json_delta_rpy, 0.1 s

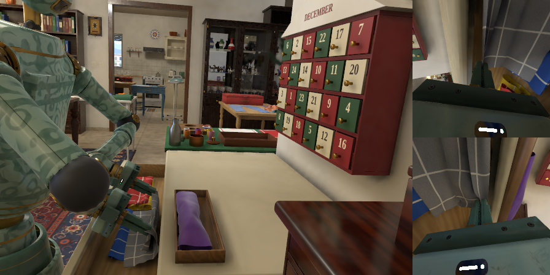R 442 -144 716, 89 -12 -44, 45 25 86, 3. L 441 107 714, 88 5 -46, -47 11 -88, 3. Base. Camera 492 -848 1118, 13 97 -21, 99 -12 6

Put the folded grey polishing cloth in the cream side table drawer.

{"right": {"position": {"x": -4.5, "y": 0.1, "z": -1.1}, "rotation": {"roll": 0.3, "pitch": 1.6, "yaw": -0.4}, "grip": 0.05}, "left": {"position": {"x": -4.4, "y": -0.4, "z": -0.7}, "rotation": {"roll": -0.1, "pitch": 1.7, "yaw": 0.2}, "grip": 0.00}}
